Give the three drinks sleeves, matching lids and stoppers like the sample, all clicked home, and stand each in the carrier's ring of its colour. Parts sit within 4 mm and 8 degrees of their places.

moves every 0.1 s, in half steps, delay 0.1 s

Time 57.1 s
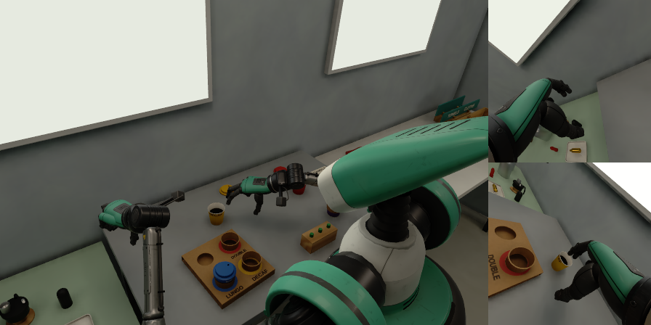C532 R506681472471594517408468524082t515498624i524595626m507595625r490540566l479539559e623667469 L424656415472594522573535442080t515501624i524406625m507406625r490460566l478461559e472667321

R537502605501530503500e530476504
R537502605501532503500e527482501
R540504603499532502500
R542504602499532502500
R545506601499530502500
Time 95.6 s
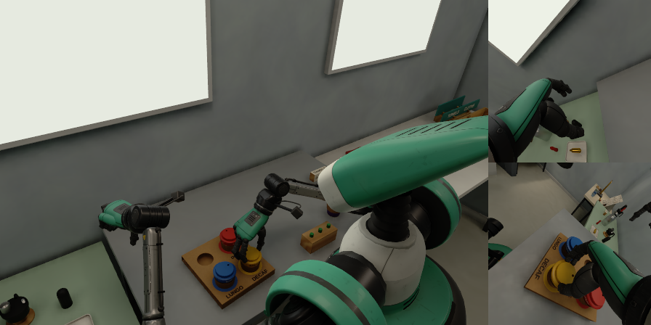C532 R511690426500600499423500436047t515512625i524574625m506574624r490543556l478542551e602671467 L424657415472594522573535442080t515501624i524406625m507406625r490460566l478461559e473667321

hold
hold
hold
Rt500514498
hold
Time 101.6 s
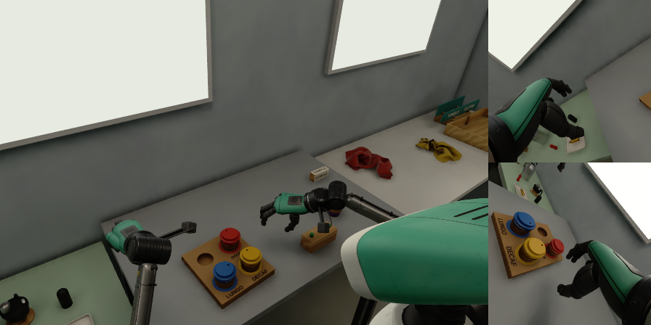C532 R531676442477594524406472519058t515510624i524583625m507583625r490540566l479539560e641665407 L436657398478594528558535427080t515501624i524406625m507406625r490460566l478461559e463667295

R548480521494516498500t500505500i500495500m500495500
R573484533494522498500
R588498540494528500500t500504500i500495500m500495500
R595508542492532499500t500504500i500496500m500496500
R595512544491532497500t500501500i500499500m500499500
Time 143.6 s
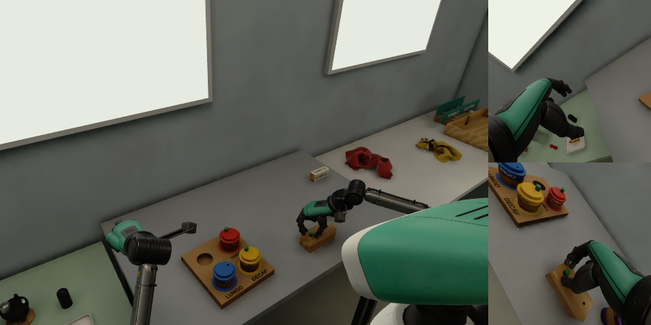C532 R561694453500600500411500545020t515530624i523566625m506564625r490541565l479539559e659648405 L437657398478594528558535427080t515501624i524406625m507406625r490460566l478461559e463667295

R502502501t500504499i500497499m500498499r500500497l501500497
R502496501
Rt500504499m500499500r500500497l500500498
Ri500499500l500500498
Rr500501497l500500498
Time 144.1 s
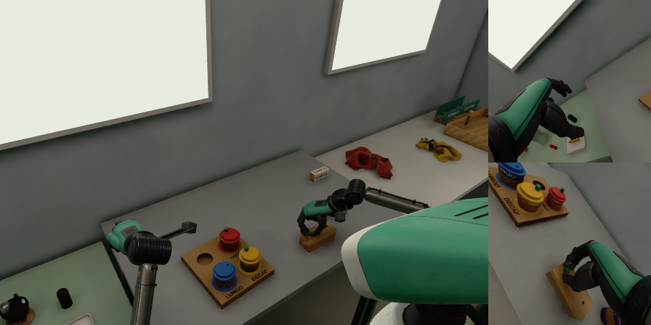C532 R562694453500600500411500545010t516536622i523562624m506561624r490540561l479539555e659648406 L437657398478594527558535427080t515501624i524406625m507406625r490460566l478461559e463667295

Rt500502500m500499500r500501497l500501498
Ri500499500l500501498
Rr500501498
Rt500499500l500501499
Rt499498501i500501501r500501501l500501501
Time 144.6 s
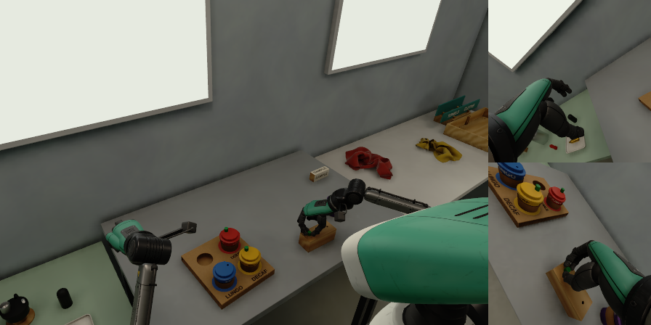C532 R562694453500600500411500545008t516538623i523561624m506561624r490541557l478540552e659648406 L437657398478594528558535427080t515501624i524406625m507406625r490460566l478461559e463667295

Rr500500502
Rr500500503l501500502
Ri500499500l501499502
R500492500t500500501i500498500m500499501r500499508l501498507
R500470500t500502501i500496500m500497501
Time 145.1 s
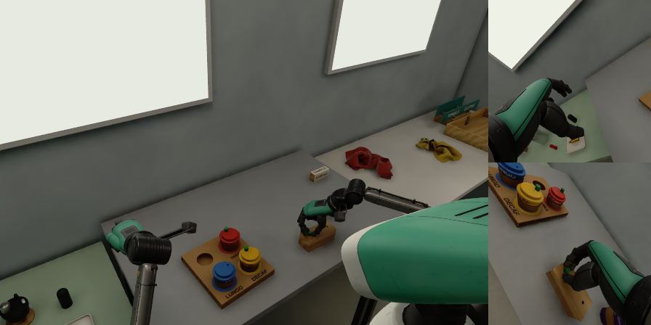C532 R561694453500600500411500545010t515536624i523561625m506560624r490542559l479541554e659648406 L437657398478594527558535427080t515501624i524406625m507406625r490460566l478461559e463667295

R496444499t500503501
R487422493t500504500i500496500m500495500l500500501
R472416484t500500499i500496500m500501500
R446434468i500495500
R421456455t500506499i500500499m500497499r500500499
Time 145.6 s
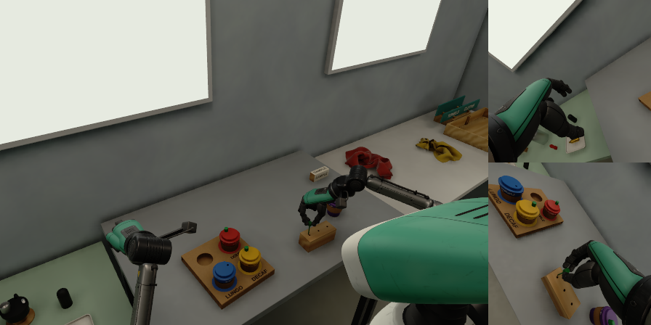C532 R559679452500600500411500545006t515536625i524557625m507558626r490541566l479539560e656646408 L437657398478594527558535427080t515501624i524406625m507406625r490460566l478461559e463667295

R406470447t501512497i499499499m500494498r500500497l500500498
R404476447t501510498i499500499m500496499
R406480447t501507498i499498499r500500497l501500497e411514528
R407480446i499497499m499496498r500500497
R407482446l501500497
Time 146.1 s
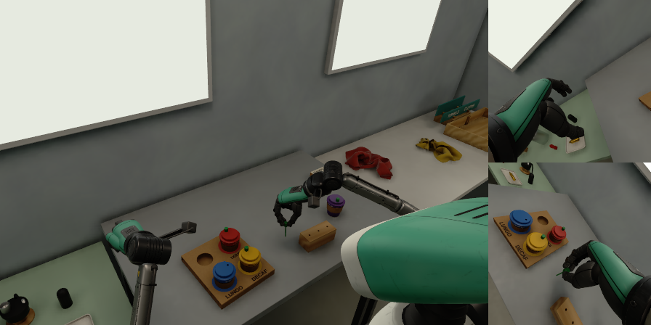C532 R536671439500600499411501545005t516538625i523558625m507558626r490541563l479539558e636653416 L436657398478594527559535427080t515501624i524406625m507406625r490460566l478461559e463667295

R405484445r499500497
R406486447
R404488447t500506498i500497499r500501498l500501499
R405494445502500501500
R411504447
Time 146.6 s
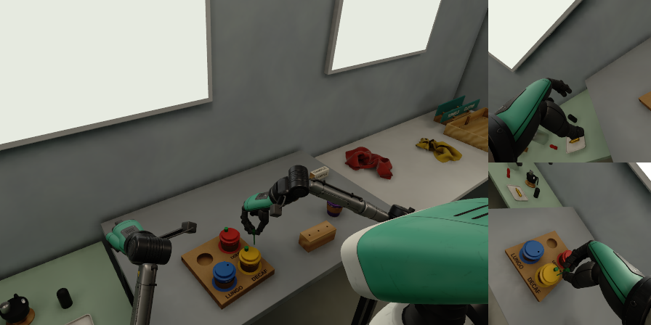C532 R511667426501600499411501545005t516538625i523558625m506558625r490541560l479539554e610654419 L436657398478594527558535427080t515501624i524406625m507406625r490460566l478461559e463667295

R428518457t499508498i499496499r499501499l500501499
R449526471m500495498r499501498
R475518487t500509497l500501498
Rr500501498
hold
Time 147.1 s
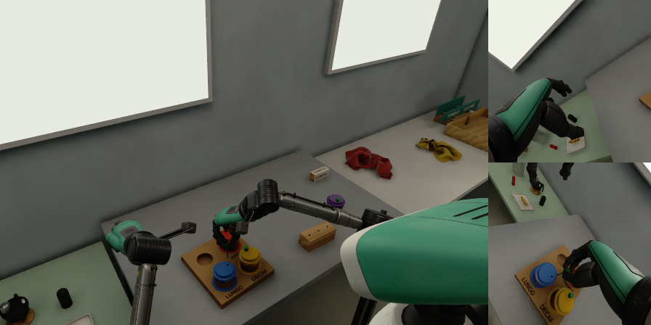C532 R494671416501600500411501545004t515538625i523557625m506558625r490542558l478541553e594655415 L436657398478594527559535427080t515501624i524406625m507406625r490460566l478461559e463667295

Rl500501499
hold
hold
hold
hold
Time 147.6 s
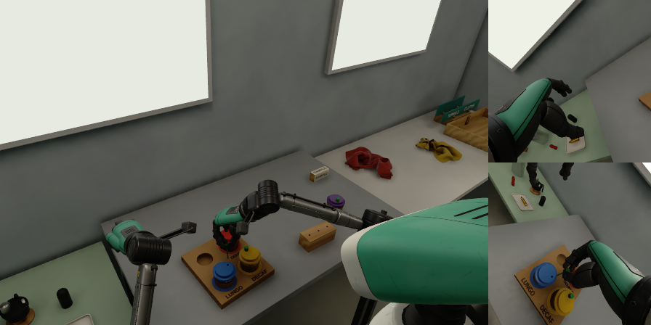C532 R494671417500600500411500545004t515538624i523557625m506558625r490543556l478542551e594655415 L436657398478594527558535427080t515501624i524406625m507406625r490460566l478461559e463667295

R501512492
R500522487
R500524489
R499516497
R499512502
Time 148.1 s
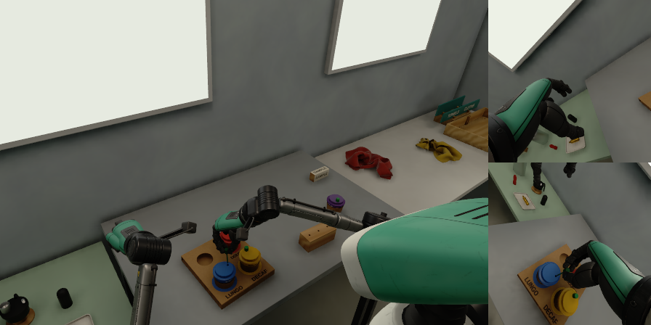C532 R494674415500600500411500545004t515538624i523557625m506558625r490543556l478542551e595657415 L436657398478594527558535427080t515501624i524406625m507406625r490460566l478461559e463667295

R501512504
R501512503
R502512501
hold
hold
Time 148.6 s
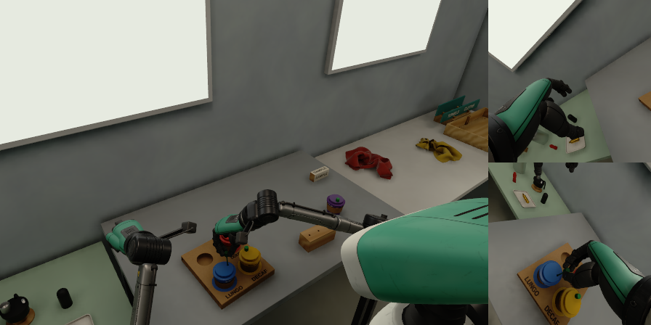C532 R494678415500600500411500545004t515538624i523557625m506558625r490543556l478542551e596658414 L436657398478594527558535427080t515501624i524406625m507406625r490460566l478461559e463667295

hold
hold
Rt499508498r500501499
R500500500
R501510498
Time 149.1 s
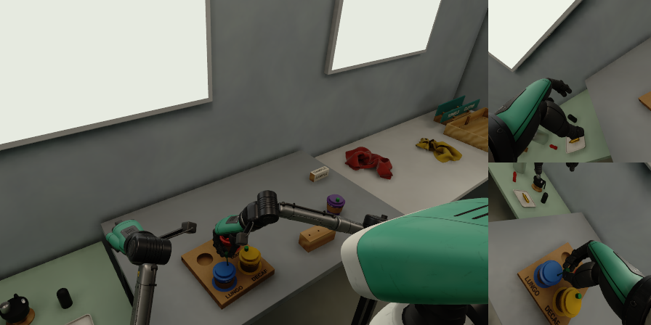C532 R494678415500600500411500545004t515538624i523557625m506558625r490543556l478542551e596658414 L436657398478594527558535427080t515501624i524406625m507406625r490460566l478461559e463667295

R503526499
R505536498
R505536498e513508498
R503528499
R503520499
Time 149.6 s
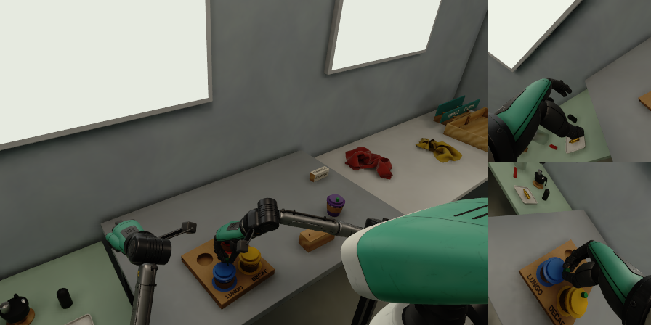C532 R495685415501600500411501545004t515538625i523557625m506558625r490544556l478542551e598660414 L436657398478594527558535427080t515501624i524406625m507406625r490460566l478461559e463667295

R501512498
hold
R500504500
hold
hold
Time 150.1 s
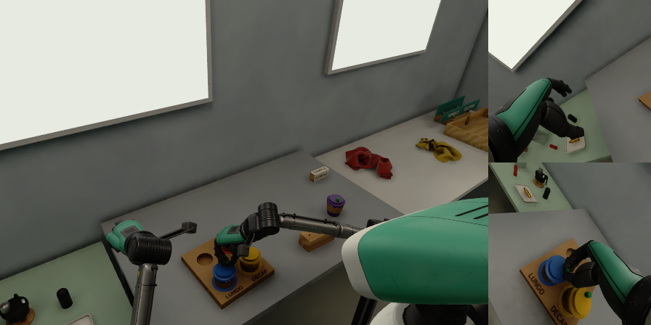C532 R495687415500600500411500545004t514538625i523557625m506558625r490544556l478542551e599661413 L437657398478594527558535427080t515501624i524406625m507406625r490460566l478461559e463667295

Rt500508497
R500502500t500504499i500498499m500498499
R500500500t500499500i500501500m500501500
hold
R500496500t500499500i500502500m500502500
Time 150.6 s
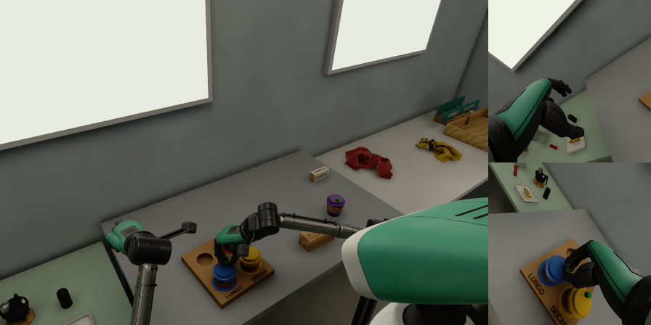C532 R495687415500600500411500545005t514537625i523557625m506558625r490544556l478542551e599661413 L437657398478594527558535427080t515501624i524406625m507406625r490460566l478461559e463667295

R499480502t500498500i500503500m500502500
R496466505t500497500i500504500m500504500
R496472505t500494499i500505500m500505500r500500503l500500502
R499488502t500496499i500502500m500502500r500498506l501498505
Rr500496505l501496505
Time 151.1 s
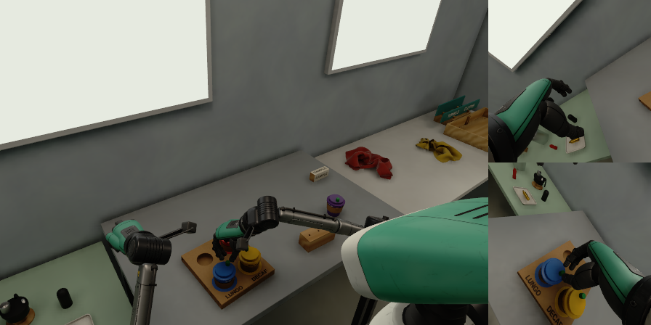C532 R494682416500600500411500545014t514533625i523562625m506563625r490543556l478542551e597659414 L436657398478594527558535427080t515501624i524406625m507406625r490460566l478461559e463667295

Rr500498505l501498505
Rm500499500r500500503l500500503
Rr500501503l500500503
Rt501503500i500497500m500496500r500500503
Rt501504500i500496500m500495500r500499502
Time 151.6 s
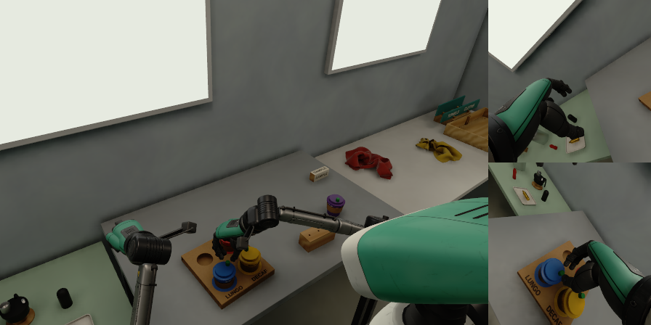C532 R495682416500600500411500545016t514531624i523562625m506563625r490541564l478539558e597659414 L436657398478594527558535427080t515501624i524406625m507406625r490460566l478461559e463667295

R500502500i500496500m500495500
R500504500t500503500i500496500m500495500
R500504500t500503500i500496500m500495500
R501504498t500503500i500496500m500495500
Rt500503500i500495500m500495500
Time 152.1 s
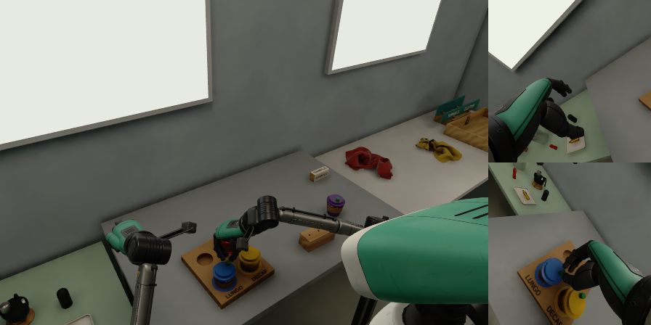C532 R495682416500600500411500545005t515536624i523556625m506555625r490540566l478539559e597659414 L436657398478594527558535427080t515501624i524406625m507406625r490460566l478461559e463667295

R500502500t500503500i500495500
R500504500t500503501
R500506500t500504501
R498512499t500503500
R495524502499500497500t500505498i499497499m500498499r500500499
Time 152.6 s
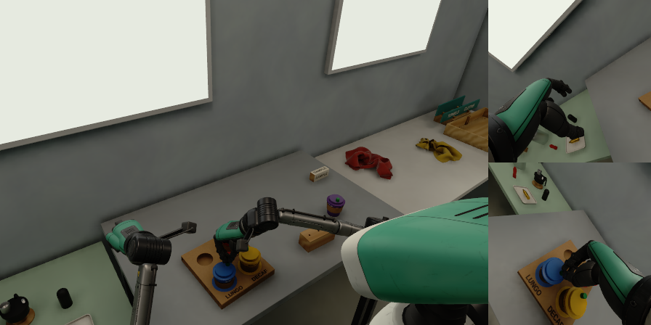C532 R495684416500600500411500545000t515540625i524551626m506551626r490540566l478539559e598660414 L436657398478594527558535427080t515501624i524406625m507406625r490460566l478461559e463667295

R493532502498500495500t500507497i499496498m500497498r500500498l501501498
R493538502498500495500t501511496i499494498m500495497r500500497
R493546502498500495500t501512495i499495498r500500497l501500497
R493552502496500494500t501512496r500500497l500500498
R495556502r500500497l500500498
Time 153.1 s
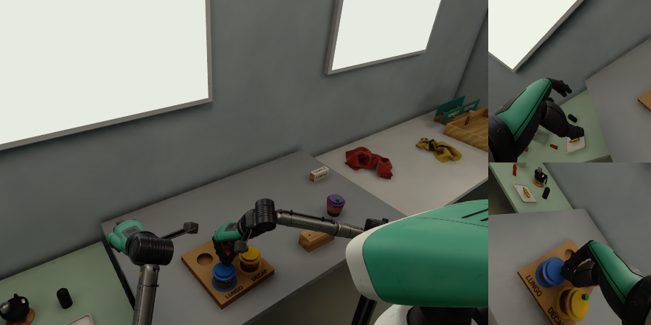C532 R494685416502600499411502545000t515540624i524549625m506550625r490540563l479540557e596660413 L438656397478593528558536427080t515501624i524406625m507406625r490460566l478461559e463667295

R494504504500500500500r500500497l500500498
R492506506500500500500
Rr500501497l501501498
Ri499495499m499493498l501501498
Rr500501498l500501498
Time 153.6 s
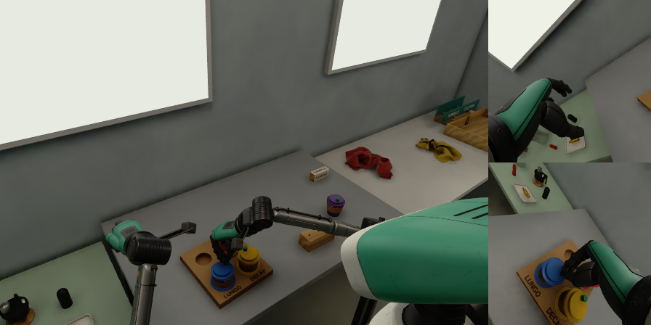C532 R492685417502600499411503545000t515541624i523549625m507549625r490540559l479540554e595660413 L436657398478594527559535427080t515501624i524406625m507406625r490460566l478461559e463667295

R501508498r499501498l500501498 L500500500
R499506502i498495498
R499504502r500501499l500501499
R502502501r500502499
R503500499m499495497
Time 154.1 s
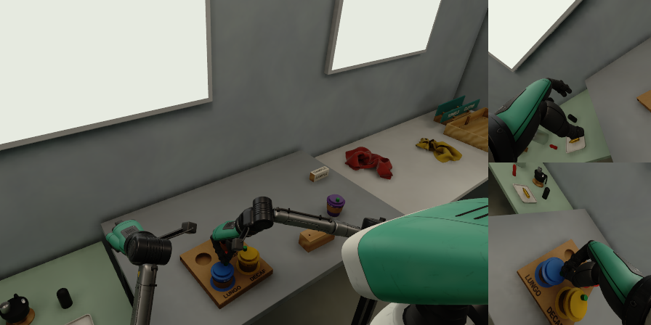C532 R493685417502600499411503545000t515541624i524548625m506548625r490542556l479542551e595660413 L437657398478594528558535427080t515501624i524406625m507406625r490460566l478461559e463667295

hold
Rt501509497i499498499m500498498
Rt501510497m500498498
R500496500t501505498i500501500m501502499r500499501l500500501
R500488500t500486502i502517503m501519503r500498504l501498504
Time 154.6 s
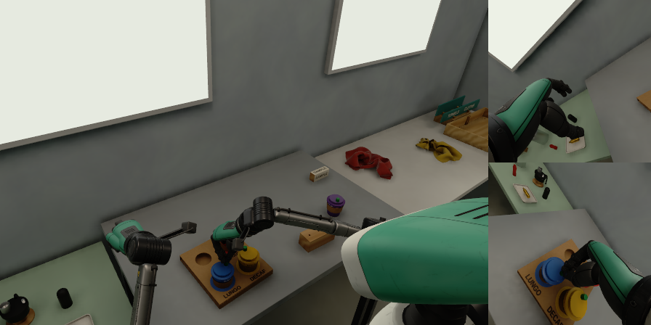C532 R493685417502600499411503545000t515542624i524549625m506549625r490543556l478542551e595660413 L436657398478594528558535427080t515501624i524406625m507406625r490460566l478461559e463667295

R505472498502500505500t500465502i501538502m501536502r500498507l501497505
R513454494506500513500t500459500i500539500m500537500r500498508l501497505
R524440487510500519500i498525498m499527498l500499505
R534434482513500524500t500486498i499512497
R539432480514500526500r500500502
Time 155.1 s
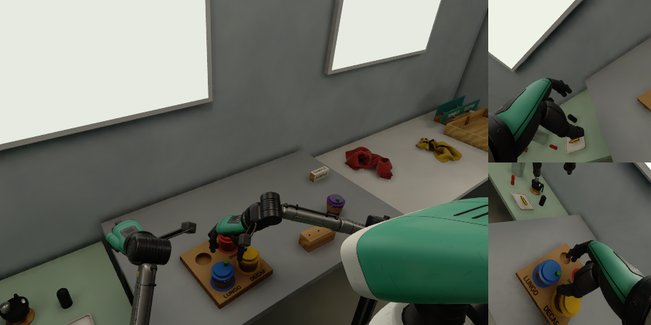C532 R495676415495600503411494545070t515504625i524589627m507589626r490540565l479539558e599659415 L436657398478594527558535427080t515501624i524406625m507406625r490460566l478461559e463667295

R539432480514500526500i500503499
R537438479511500523500
R534448482510500520500e540492506
R524464487506500513500
R513484494
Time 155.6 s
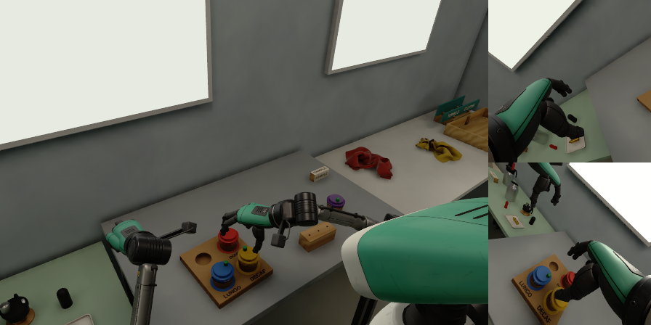C532 R504659411473595515415469543080t515499624i524594625m506594626r490540566l479539560e611659416 L436657398478594528558535427080t515501624i524406625m507406625r490460566l478461559e463667295

R503498499500500500500
hold
hold
hold
hold
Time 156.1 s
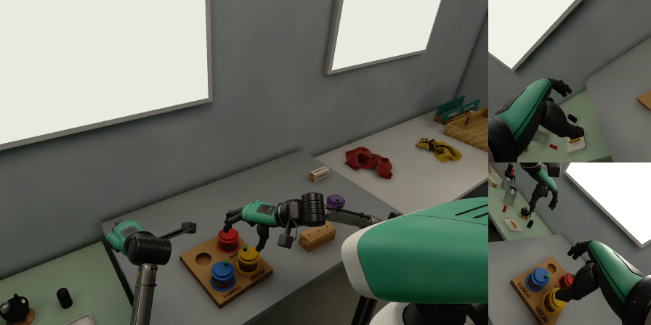C532 R505657410471594516416467542080t515499624i524594625m506594626r490540566l479539560e613658417 L436657398478594527559535427080t515501624i524406625m507406625r490460566l478461559e463667295

hold
hold
hold
hold
hold
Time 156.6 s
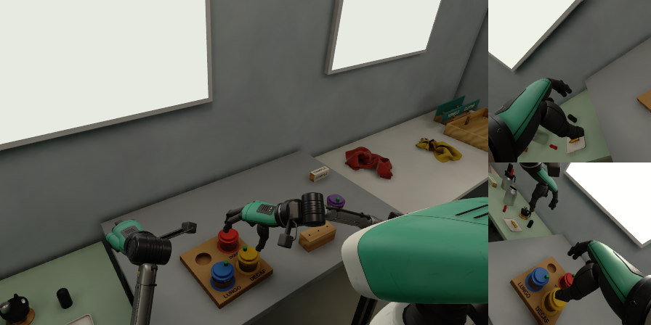C532 R505657410471594516416467542080t515499624i524594625m506594626r490540566l479539560e613658417 L436657398478594527558535427080t515501624i524406625m507406625r490460566l478461559e463667295

hold
hold
hold
hold
hold
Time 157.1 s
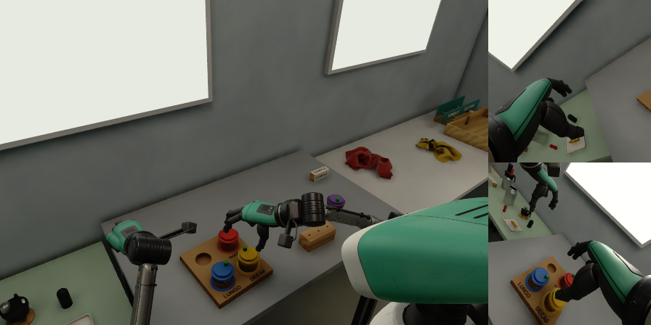C532 R505657410471594516416467542080t515499624i524594625m506594626r490540566l479539560e613658417 L436657398478594527558535427080t515501624i524406625m507406625r490460566l478461559e463667295

hold
hold
hold
hold
hold
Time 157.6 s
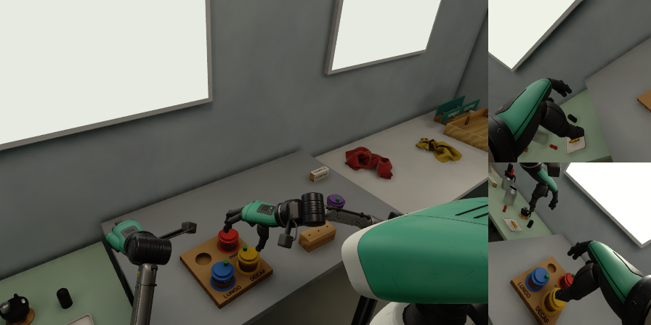C532 R505657410471594516416467542080t515499624i524594625m506594626r490540566l479539560e613658417 L436657398478594527558535427080t515501624i524406625m507406625r490460566l478461559e463667295

hold
hold
hold
hold
hold
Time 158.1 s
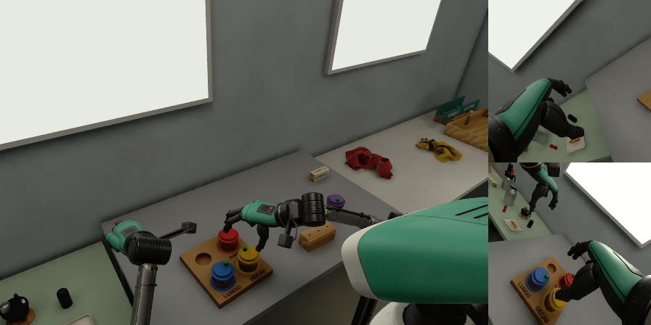C532 R505657410471594516416467542080t515499624i524594625m506594626r490540566l479539560e613658417 L436657398478594527558535427080t515501624i524406625m507406625r490460566l478461559e463667295

hold
hold
hold
hold
hold
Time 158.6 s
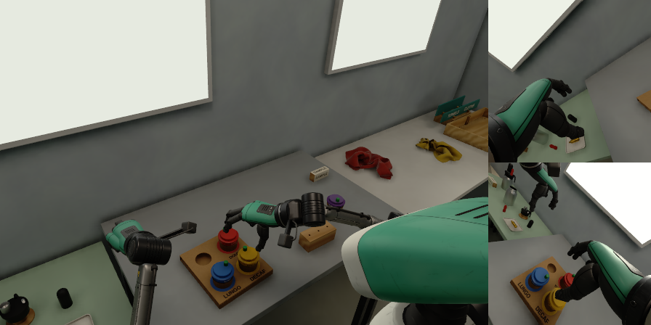C532 R505658410471594516416467542080t515499624i524594625m506594626r490540566l479539560e613658417 L436657398478594527558535427080t515501624i524406625m507406625r490460566l478461559e463667295

done
